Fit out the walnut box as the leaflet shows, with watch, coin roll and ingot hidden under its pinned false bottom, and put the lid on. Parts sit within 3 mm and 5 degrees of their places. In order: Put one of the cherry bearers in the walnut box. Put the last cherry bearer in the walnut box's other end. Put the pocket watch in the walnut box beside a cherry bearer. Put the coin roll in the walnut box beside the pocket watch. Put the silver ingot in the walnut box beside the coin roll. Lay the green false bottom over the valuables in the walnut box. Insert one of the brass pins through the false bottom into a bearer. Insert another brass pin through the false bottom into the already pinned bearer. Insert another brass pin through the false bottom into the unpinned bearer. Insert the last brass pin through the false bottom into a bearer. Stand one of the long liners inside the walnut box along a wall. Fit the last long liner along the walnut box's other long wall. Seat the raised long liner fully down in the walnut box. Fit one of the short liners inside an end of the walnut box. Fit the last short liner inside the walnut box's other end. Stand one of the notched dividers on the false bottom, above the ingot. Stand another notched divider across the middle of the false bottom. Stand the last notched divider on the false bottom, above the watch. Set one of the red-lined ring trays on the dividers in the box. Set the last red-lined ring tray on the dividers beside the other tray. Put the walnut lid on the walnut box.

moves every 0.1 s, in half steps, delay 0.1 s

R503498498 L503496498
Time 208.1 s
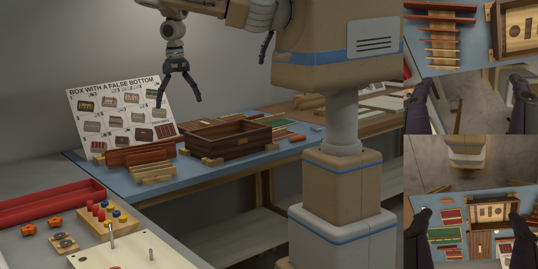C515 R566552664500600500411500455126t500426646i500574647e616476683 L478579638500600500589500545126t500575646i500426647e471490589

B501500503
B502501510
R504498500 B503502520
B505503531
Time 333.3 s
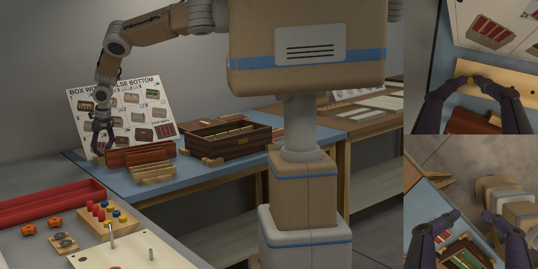C515 R628578673500600500489500401034t500475646i500525647e675485667 L400630672485598514566500575010t500513647i500486647e436524628

Lt500487493i500522489
L502490499t500485492i500523488
L503480498t500484493i500523488
L502472496t500485493
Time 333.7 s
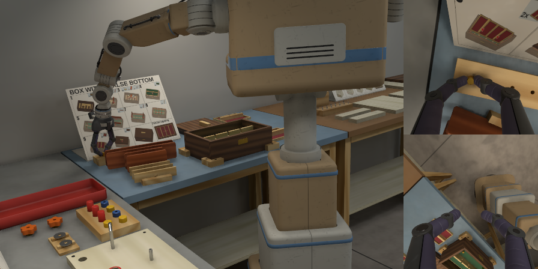C515 R628578673501600500489500401034t500475646i500525647e675485667 L400630672485598514566499575007t500512645i500488646e436524628

L502466496
L514460501500504500500
L537456509498508501500
L563460514498514501500
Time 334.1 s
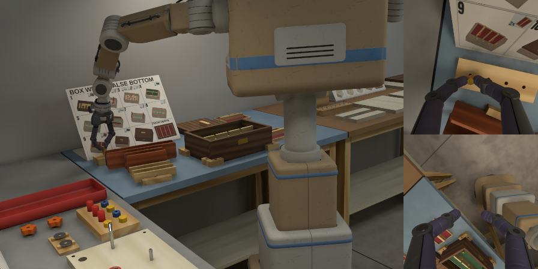C515 R628578673501600500489500401034t500475646i500525647e675485667 L401623672485598514567499574007t500512645i500488646e434519624

L587470519499518498500
L599478524499522498500
L606480525497524499500
L606480525497522499500
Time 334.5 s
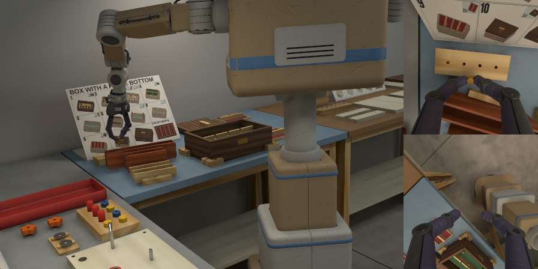C515 R628578673501600500489500401034t500475646i500525647e675485667 L418617676486598516576500565007t500512645i500488646e433515622

L604480526499522498500
L603480527498524497500
L603480524498524497500
L606480525499524498500
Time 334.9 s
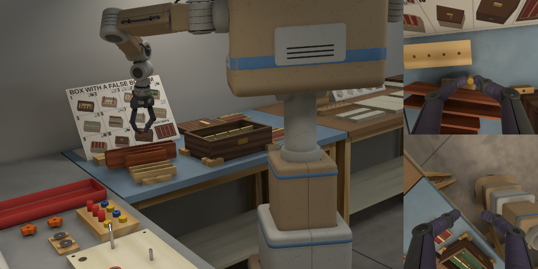C515 R628578673501600500489500401034t500475646i500525647e675485667 L444613683491598517588500548007t500512645i500488646e436513630

L604480526500522500500
L604480526500522500500
L603480524499524498500e540490562
L603482524499524498500e549488566
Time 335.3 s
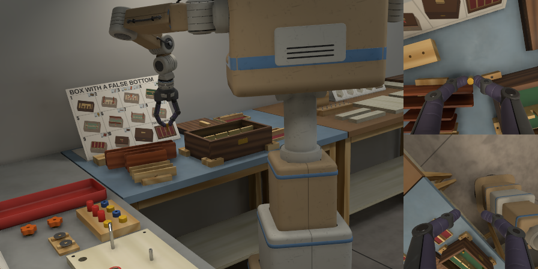C515 R628578673501600500489500401034t500475646i500525647e675485667 L466609689494598518595500532007t500512645i500488646e443512642

L604480526500524500500
L604480526502522499500
L603480524501522497500
L604480526501524497500
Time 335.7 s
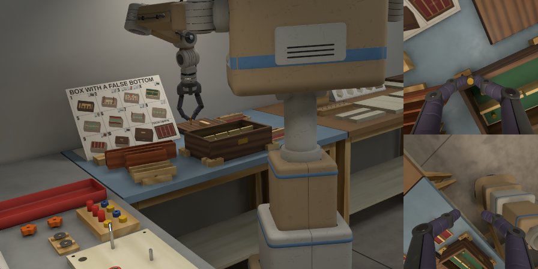C515 R628578673501600500489500401034t500475646i500525647e675485667 L489606695497598519599500515007t500512645i500488646e455511655

L603480524500524500500
L603480524503522501500
L602480525503522501500
L600490526502522499500
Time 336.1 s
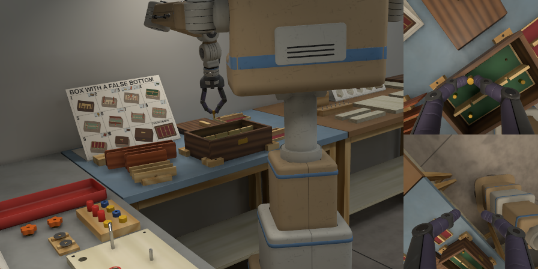C515 R628578673501600500489500401034t500475646i500525647e675485667 L509602700500598520600500500007t500512645i500488646e467510663

L599508524502522499500
L579538517502518499500
L547568510503512501500
L518574503
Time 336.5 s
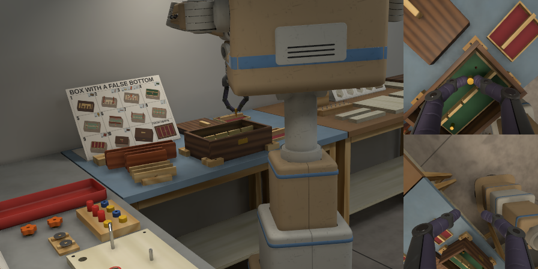C515 R628578673500600500489500401034t500475646i500525647e675485667 L532608706503598520599500483007t500512645i500488646e488516671

L503556498503502498500
L496532498
L496512498
hold
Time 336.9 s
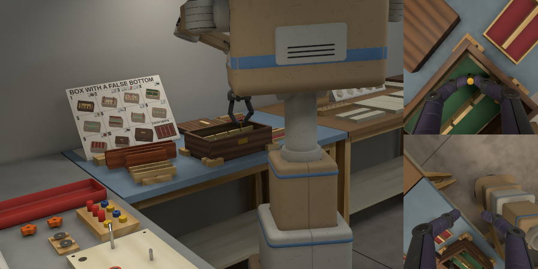C515 R628578673500600500489500401034t500475646i500525647e675485667 L533618706504598521598500481007t500512645i500488646e489521670

hold
hold
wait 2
L495498496
hold
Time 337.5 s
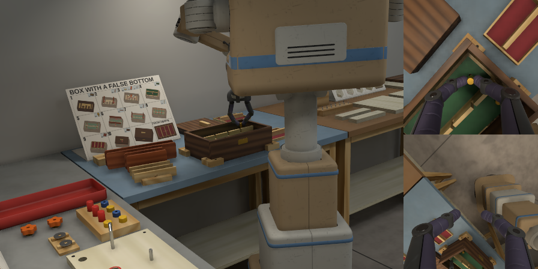C515 R628578673500600500489500401034t500475646i500525647e675485667 L533619706504598521598500481007t500512645i500488646e489521670

hold
L499498498
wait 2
L499502498498500501500
L500506500499500503500
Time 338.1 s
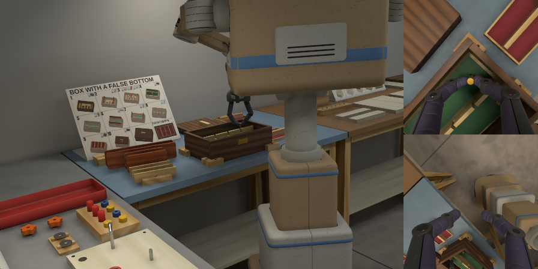C515 R628578673500600500489500401034t500475646i500525647e675485667 L532619706504598521598500481007t500512645i500488646e489522670

L502508499
L499506498
L498506497
L498506497
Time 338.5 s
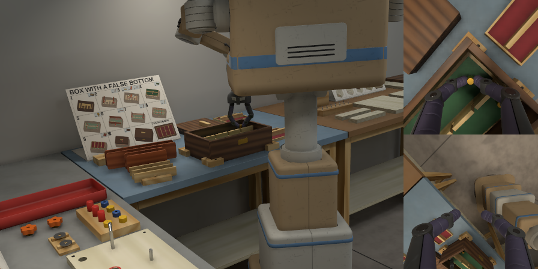C515 R628578673500600500489500401034t500475646i500525647e675485667 L533621706503598520598501481007t500512645i500488646e491523670

L499508498
L501508497
L501506497
L499506498
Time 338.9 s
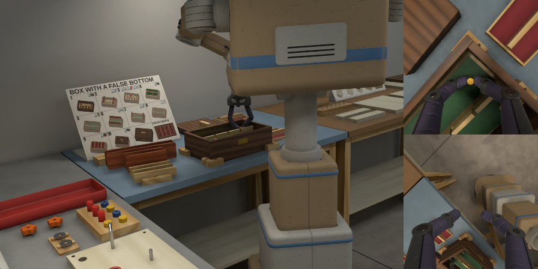C515 R628578673500600500489500401034t500475646i500525647e675485667 L533624706503598520598501481007t500512645i500488646e491525670

L498508497
L498508497
hold
hold
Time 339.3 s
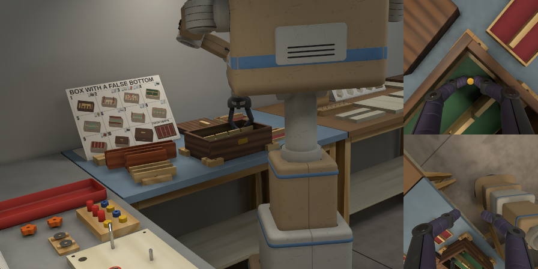C515 R628578673500600500489500401034t500475646i500525647e675485667 L533625706503598521598501481007t500512645i500488646e492526670

L499500498t500490496i500516493
Lt500498499i500504499
Lt500502500i500499500
Lt500504500i500497500
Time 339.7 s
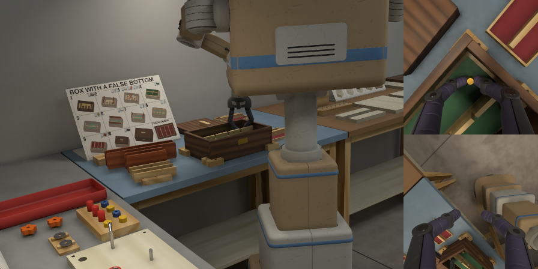C515 R628578673500600500489500401034t500475646i500525647e675485667 L533625706503598521598501481008t500513645i500488646e492526670

Lt500504500i500496500
hold
hold
Li500497501
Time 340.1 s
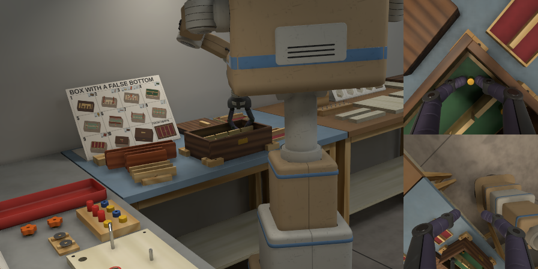C515 R628578673500600500489500401034t500475646i500525647e675485667 L533625707503598521598501481013t500515645i500485646e492526670

L498496497t500502501
L498486497t500503501i500497501
L497468495500496500500t500501500
L493444495499490498500i500499500
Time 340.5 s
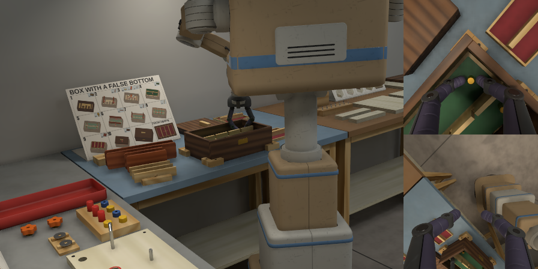C515 R628578674500600500489500401034t500475646i500525647e675485667 L532622706503598521598501482018t500518645i500483647e491524670

L484432493498478497500t500501500
L470444485496456493500t500501501
L459464480496436489500
L453484478495430487500
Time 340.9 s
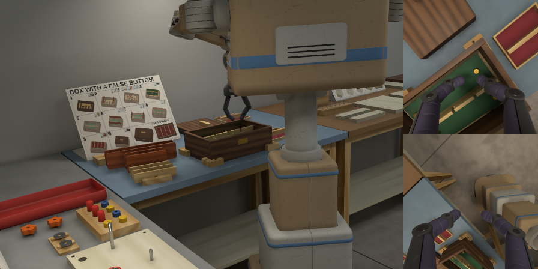C515 R628578673500600500489500401034t500475646i500525647e675485667 L528612704502598520600497507019t500518646i500482647e485518670

L453496478496430489500e460504486
L455498477496432489500
L455498477496430489500
L453498478496428489500
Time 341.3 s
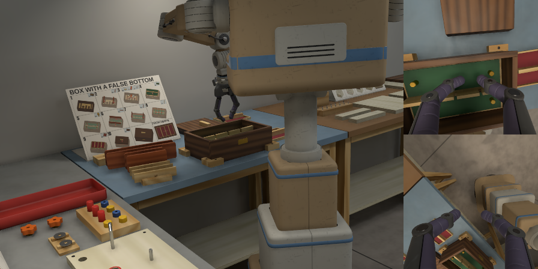C515 R628578673500600500489500401034t500475646i500525647e675485667 L518611700502598518582489557019t500518646i500482647e475519666

L454498480496430489500
L456498479496432489500
L455498477497430490500
L455498477497430490500
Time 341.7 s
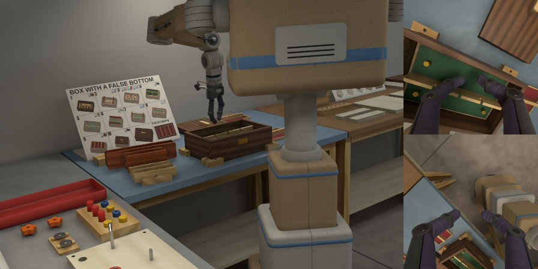C515 R628578673500600500489500401034t500475646i500525647e675485667 L506611695501599515534485593019t500518646i500482647e463522660

L456498479497430490500
L456498479497430490500
L458498478495430491500
L455498477495428491500
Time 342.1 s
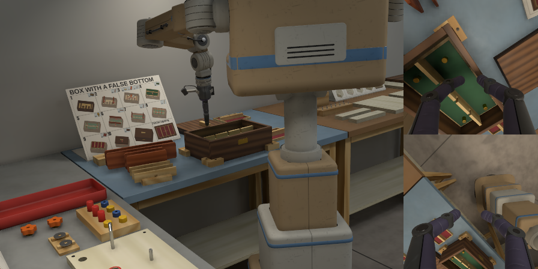C515 R628578673500600500489500401034t500475646i500525647e675485667 L498611692501599514487487598019t500518646i500482647e457523655

L456498479498430492500
L456498479498430492500e473496474
L458498478496432493500
L458498478496430493500
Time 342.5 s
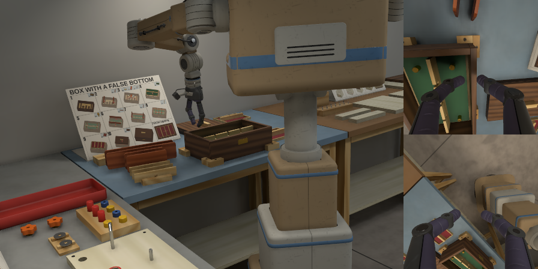C515 R628578673500600500489500401034t500475646i500525647e675485667 L487611687500599511432492573019t500518646i500482647e449523647

L456498479496430493500
L456496479499430494500
L456498479499430494500
L456498479497430495500
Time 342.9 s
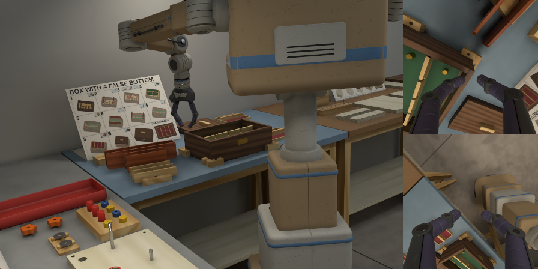C515 R628578673500600500489500401034t500475646i500525647e675485667 L477611683500600509404498529019t500518646i500482647e443523640

L457498476497428495500
L459496480497430495500
L456498479497428495500
L458498478498430497500
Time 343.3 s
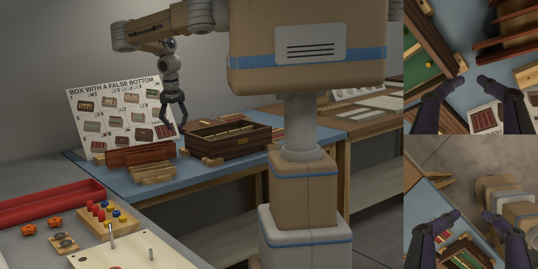C515 R628578673500600500489500401034t500475646i500525647e675485667 L468611679500600507402501481019t500518646i500482647e440523634

L458498478498430497500
L459498480498432497500
L459496480496432498500
L456496479496430498500
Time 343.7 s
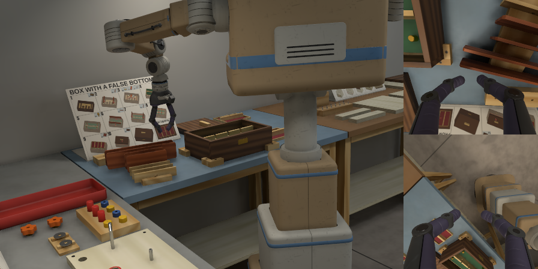C515 R628578673500600500489500401034t500475646i500525647e675485667 L457612674500600504430503428019t500518646i500482647e436522627

L458498478499430498500e490490478
L458498478499428498500e491490480
L458496478497428499500e493492483
L458496478497430499500
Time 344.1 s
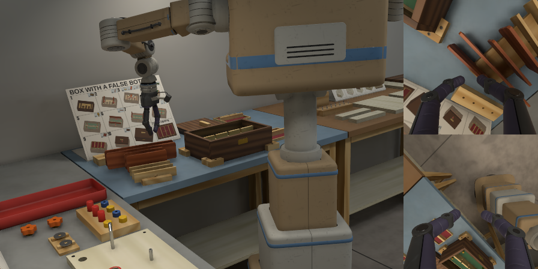C515 R628578673501600500489500401034t500475646i500525647e675485667 L447612670499600502478502403019t500518646i500482647e433520622

L459498480497432499500
L459498480497432499500
L462500482497438499500
L477510488500460500500
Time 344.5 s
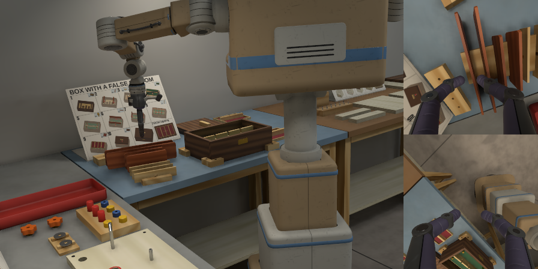C515 R628578673501600500489500401034t500475646i500525647e675485667 L437612666500600500528500404019t500518646i500482647e432519618

L488516491500480500500
L497510495
hold
L503496498501500502500
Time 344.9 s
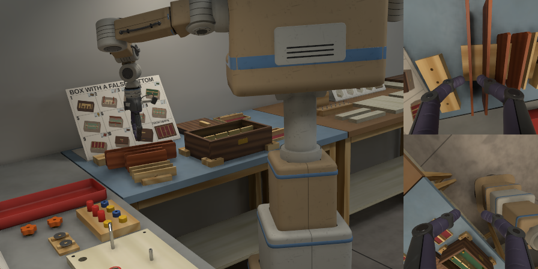C515 R628578673501600500489500401034t500475646i500525647e675485667 L435615665500600500536500407019t500518646i500482647e432520618

hold
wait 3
L504496500
L507496501
hold
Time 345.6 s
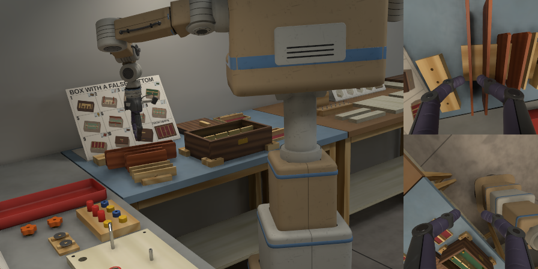C515 R628578673501600500489500401034t500475646i500525647e675485667 L436615665500600500537500407019t500518646i500482647e432520618

hold
L502498499t500498500i500501500
L501506497t500497499i500504499
L501518497t500492497i500511496
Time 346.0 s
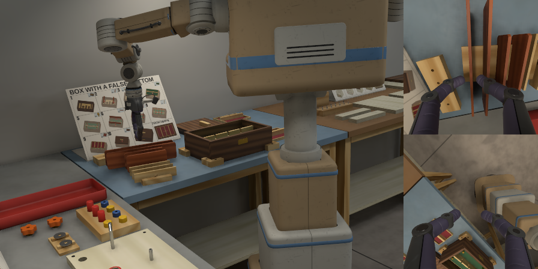C515 R628578673501600500489500401034t500475646i500525647e675485667 L436616665500600500537500407017t500517646i500483646e433521618

L503526498t500497499i500504499
L502528496t500494498i500508497
L501524497t500503502i500496502
L502516499
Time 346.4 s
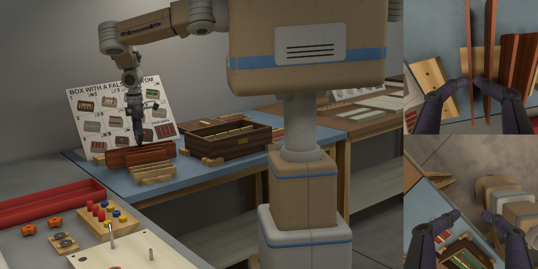C515 R628578673501600500489500401034t500475646i500525647e675485667 L436622665500600500537500407004t500511644i500491644e433523620

L503508498
hold
hold
hold
L501496497t500495500i500504500
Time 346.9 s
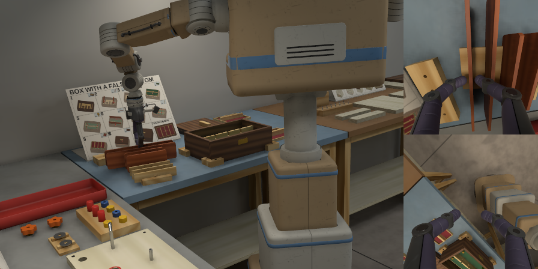C515 R628578673501600500489500401034t500475646i500525647e675485667 L436623665500600500537500407013t500515646i500486646e434524620

hold
Lt500495500i500504500
Lt500495500i500504500
Lt500495500i500504500
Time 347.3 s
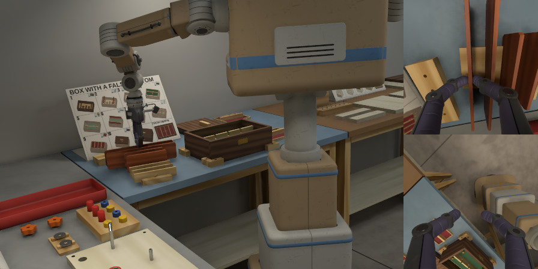C515 R628578673501600500489500401034t500475646i500525647e675485667 L436623665500600500537500407004t500510646i500489647e434524620

Lt500490495i500515493
Lt500480488i500531481
Lt500473481i500541470
L503494498i500539471
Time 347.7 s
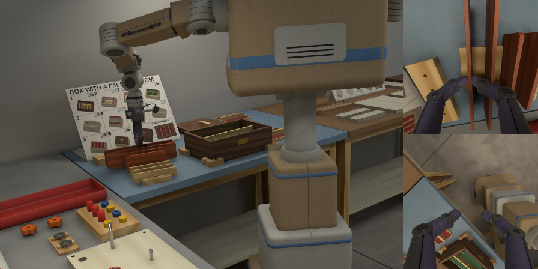C515 R628578673501600500489500401034t500475646i500525647e675485667 L436624665500600500537500407000t500507645i500491646e434524620

L503484498t500473483i500540471
L501472497t500474483
L502452499
L508434498500504500500
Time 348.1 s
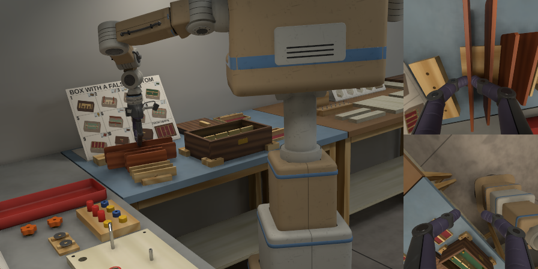C515 R628578673501600500489500401034t500475646i500525647e675485667 L436618665500600500537500407000t500506645i500491646e433522618

L526422492500524500500
L550422490499544498500
L566448487497558499500
L574472485498570501500
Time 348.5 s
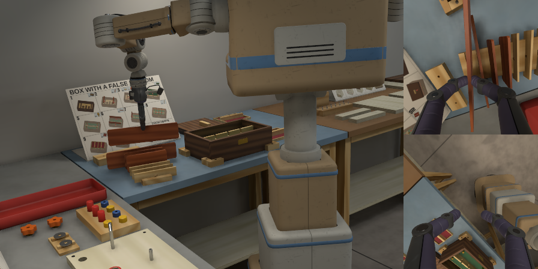C515 R628578673501600500489500401034t500475646i500525647e675485667 L445604664500600500508500400000t500506645i500491646e431517616

L578486488500574500500e505498520
L581490488499574498500e508498530
L582492490499574498500e511494540
L578494492497572499500e515490551
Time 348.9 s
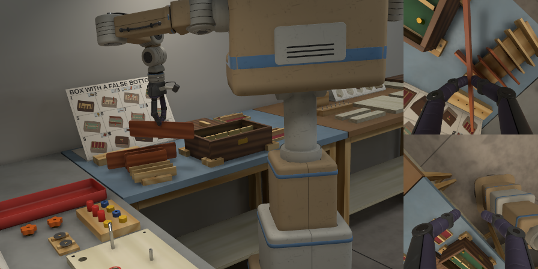C515 R628578673501600500489500401034t500475646i500525647e675485667 L460602661500600500460500408000t500506645i500491646e432517619

L579494497499572498500e519482558
L578492499499572498500e524476562
L577492502500572500500e534474572
L576492505500572500500e541472576
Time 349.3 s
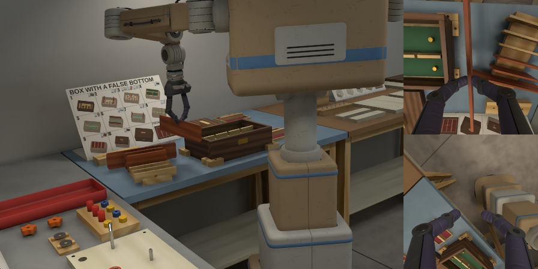C515 R628578673501600500489500401034t500475646i500525647e675485667 L479601661500600500414500449000t500506645i500491646e438512635

Re500500500 L577492506500574500500e552466579
L576492507497572499500e556472574
L576492512499572498500
L575492515500572500500
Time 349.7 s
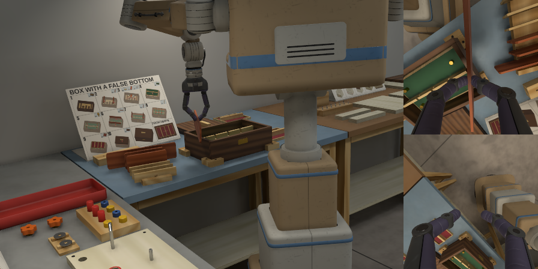C515 R628578673500600500489500401034t500475646i500525647e675484667 L495600664500600500400500502000t500506645i500491646e450506651

L576492516500574500500
L575492519499572498500
L575494522499570498500
L574494525502572499500e574490541
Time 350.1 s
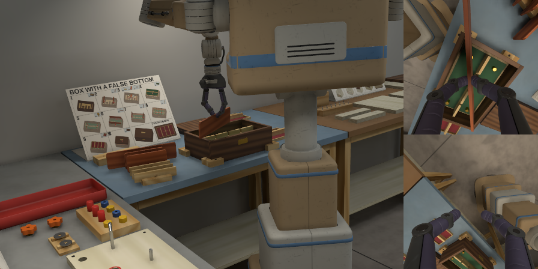C515 R628578673501600500489500401034t500475646i500525647e675484667 L510599668500600499413500549000t500506645i500491646e462506660

L572492526502572499500
L567494524502566499500
L547504517501546497500
L525516507500526500500
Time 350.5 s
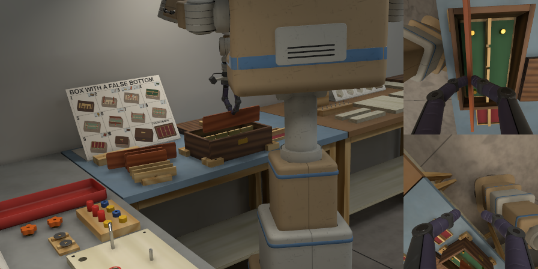C515 R628578673500600500489500401034t500475646i500525647e675485667 L525599673500600500448500585000t500506645i500491646e477504668

L508512502500510500500
hold
L498498497502500499500t500474484i500541470
hold
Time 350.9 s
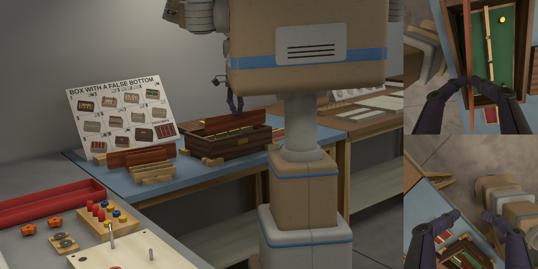C515 R628578673500600500489500401034t500475646i500525647e675485667 L527601674500600500454500589000t500506645i500491646e481506669

hold
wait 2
L496498498
hold
hold
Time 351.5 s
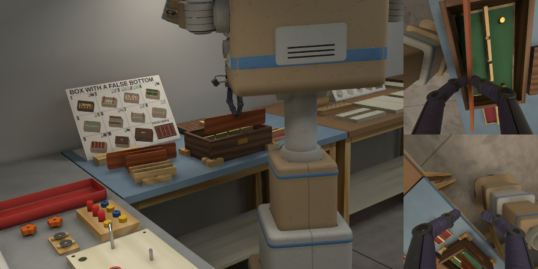C515 R628578673500600500489500401034t500475646i500525647e675485667 L526601674500600500454500589000t500506645i500491646e480506669

hold
L496504500491500496500
L495510503484500493500
L497516502489500493500
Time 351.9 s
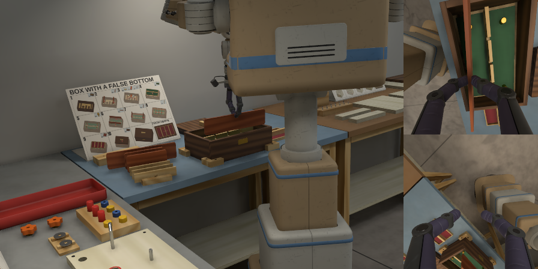C515 R628578673500600500489500401034t500475646i500525647e675485667 L526603674503600494454507589000t500506645i500491646e478507668

L498520497
L505520488500494500500
L511514482500486500500
L510512478500484500500
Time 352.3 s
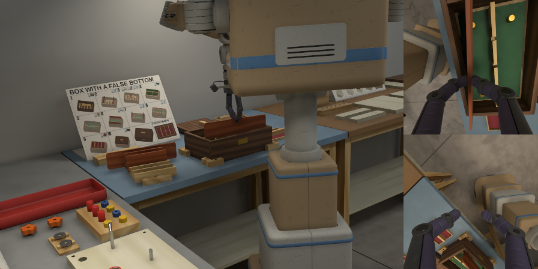C515 R628578673500600500489500401034t500475646i500525647e675485667 L527607673504600492450509586000t500506645i500491646e478511668

L510514478500484500500
L509522479500490500500
L505530481t500476485i500542468
L503528489503500501500
